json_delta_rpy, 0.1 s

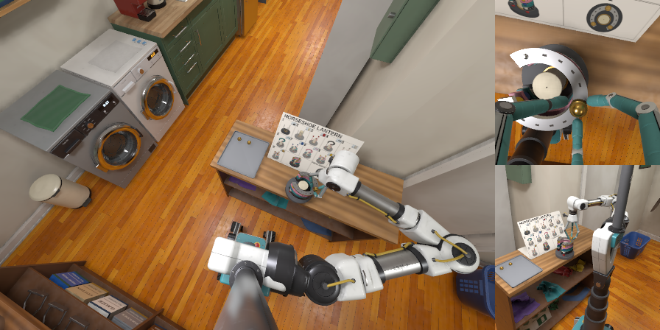R 399 -253 148, 0 0 -100, -52 -85 0, 30, tips 0 -22 200, 19 11 200, -18 11 199. Base. Camera 58 6 1013, 40 11 -91, 25 -97 -1

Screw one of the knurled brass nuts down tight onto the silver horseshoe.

{}
